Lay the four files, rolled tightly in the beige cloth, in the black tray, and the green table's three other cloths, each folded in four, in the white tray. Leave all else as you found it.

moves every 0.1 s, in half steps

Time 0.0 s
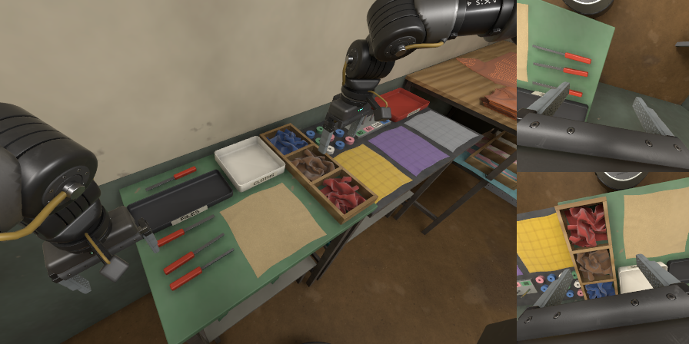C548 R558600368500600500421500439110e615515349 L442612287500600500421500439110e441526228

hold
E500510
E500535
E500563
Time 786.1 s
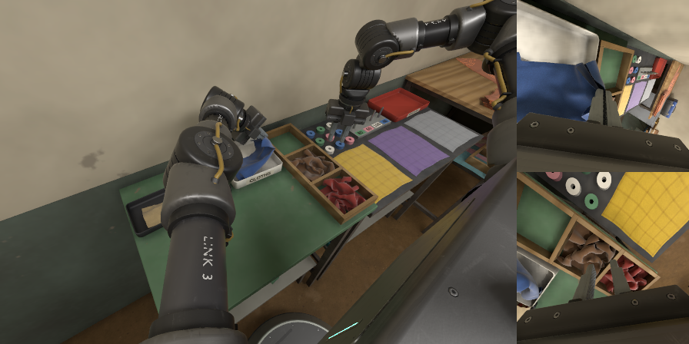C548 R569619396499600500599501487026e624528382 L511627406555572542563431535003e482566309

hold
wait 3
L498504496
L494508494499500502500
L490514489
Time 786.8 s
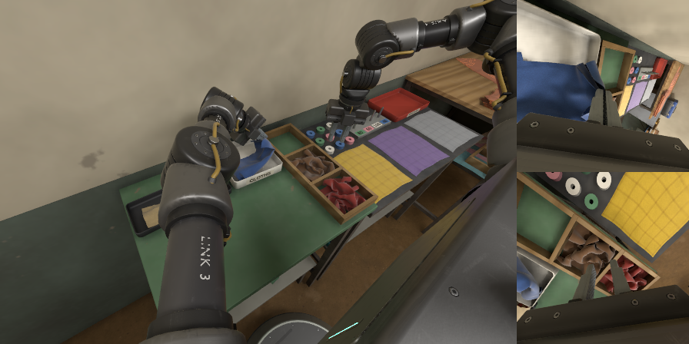C548 R569619396499600500599501487026e624528382 L511628406555572542564431535003e480566309

L487520487496502502500
L485522486
L488520485498500503500
L484518485497500505500
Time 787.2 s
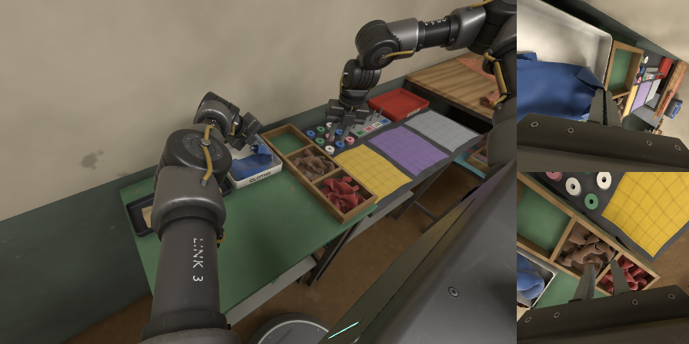C548 R569619396499600500599501487026e624528382 L508632403554574541565433536003e477567308

L482516484495500504500
L483516482494500506500
L481516481495500508500
L480514480495500508500
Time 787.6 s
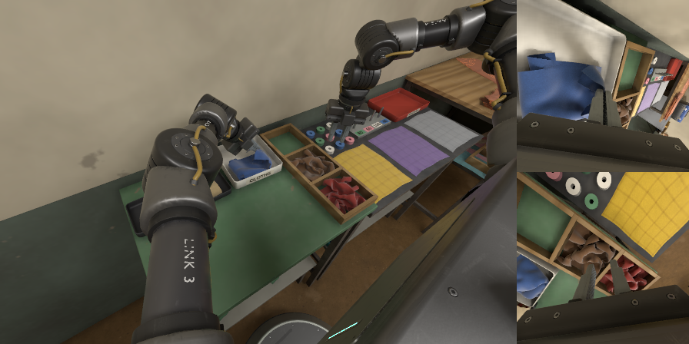C548 R569619396499600500599501487026e624528382 L504636399550578538568437538003e474566308

L479512482493500507500
L482510484493500507500
L485510486495500508500
L488508490497500505500
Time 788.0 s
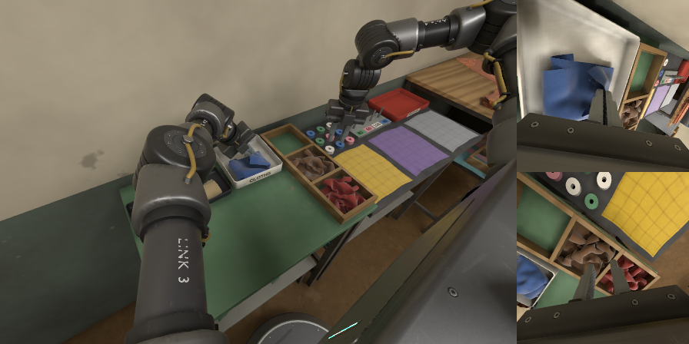C548 R569619396499600500599501487026e624528382 L500638396546582535571443541003e472564307

L491504492498500503500
L496502495
hold
hold
hold
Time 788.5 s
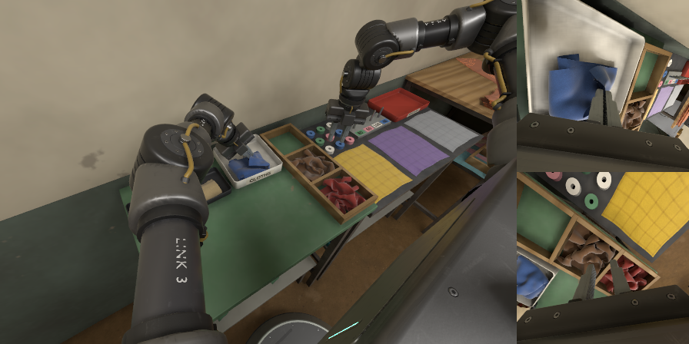C548 R569619396499600500599501487026e624528382 L499639395544583534572445542003e471564307

hold
L498498499
L500486500
L499472502499500502500
L498454503496500502500
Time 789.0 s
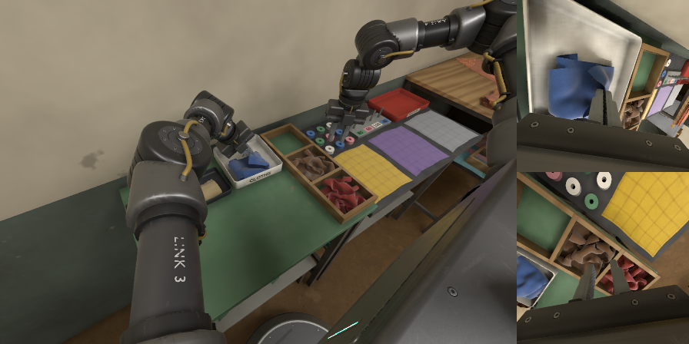C548 R568619396499600500599501487026e624528382 L499636395544583534572445542003e471562307

L500440504496500502500
L500436504498500503500
L499442502498500503500
L492448497497500505500
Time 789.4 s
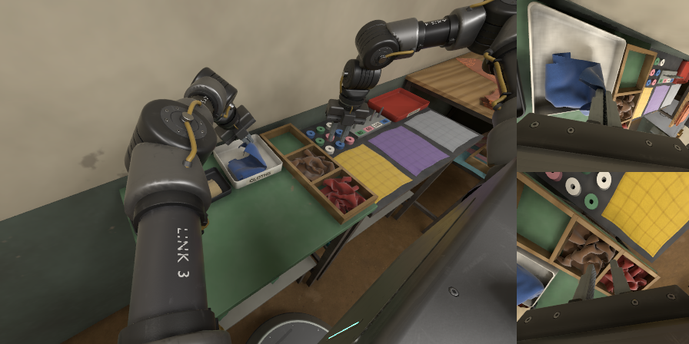C548 R569619396499600500599501487026e624528382 L499624396542585532573448543003e473553308

L487450494498500506500
L482452491500500507500
L477454488499498509500
L473454483499498509500
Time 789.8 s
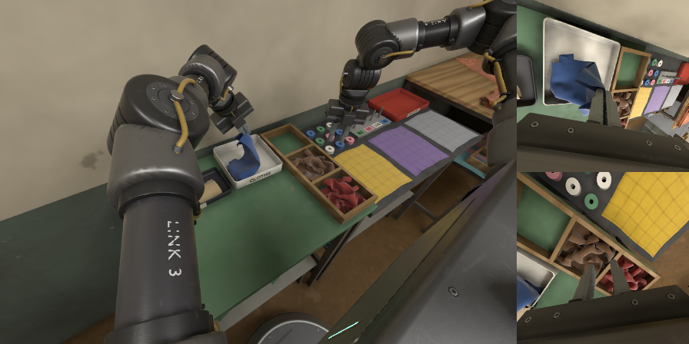C548 R569619396499600500599501487026e624528382 L495614394537587532576452544003e471544306

L473454483499498509500
L472454484499500509500
L474452486499500509500
L473450483497500508500
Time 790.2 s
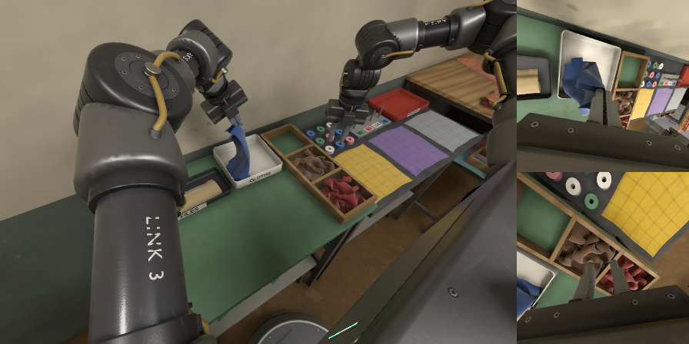C548 R568619396499600500599501487026e624528382 L489604391531590532579457545003e467535303

L470448483497498508500
L469446482497498508500
L470448483497500508500
L475458487498500506500
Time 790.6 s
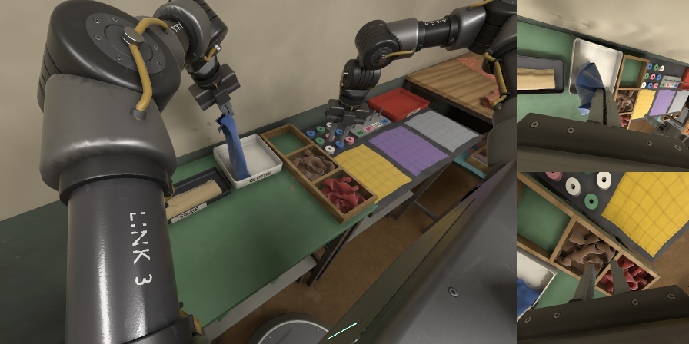C548 R569619396499600500599501487026e624528382 L484594388526591531580462546003e467526300

L485470490500500504500
L492486495
hold
L500500500
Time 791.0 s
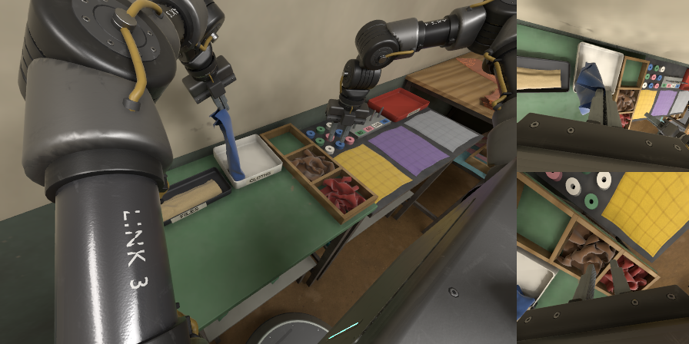C548 R569619395499600500599501487026e624528382 L481589387524592530581464546003e466524299

hold
hold
hold
hold
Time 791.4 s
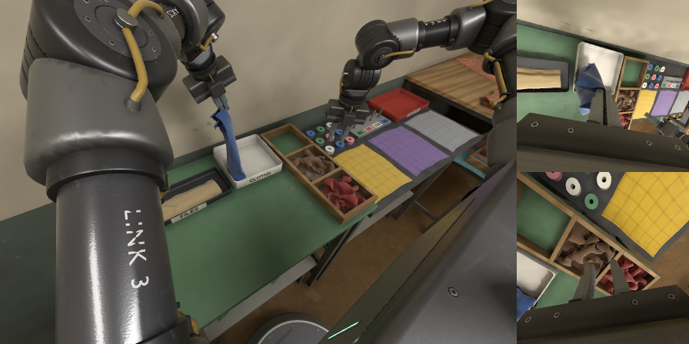C548 R569619396499600500599501487026e624528382 L481589387524592530581464546003e467524299

hold
hold
hold
hold
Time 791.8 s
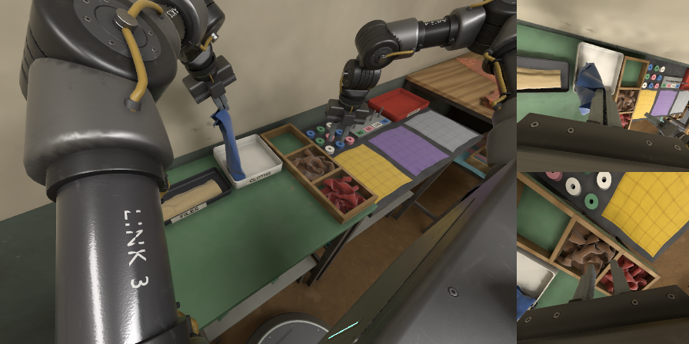C548 R569619396499600500599501487026e624528382 L481589387524592530581464546003e467524299

hold
hold
hold
hold
